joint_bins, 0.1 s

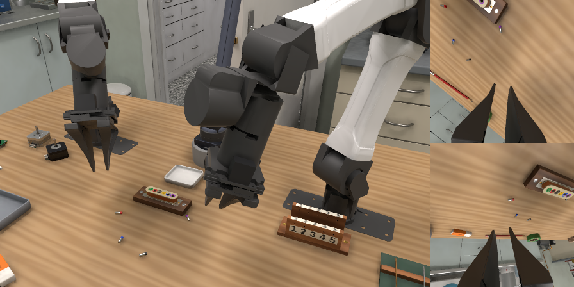R joints 48 -23 134 35 96 9, 247 -105 91, 45 35 -82, -61 79 1, 21. L joints 32 -19 128 52 88 62, 241 132 95, 25 -21 -94, -45 84 -31, 21. Camera 640 344 457, -77 -41 -50, -47 88 0

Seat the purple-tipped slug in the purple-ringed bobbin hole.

141 143 122 122 133 136 71 109 119 130 128 125 103 71
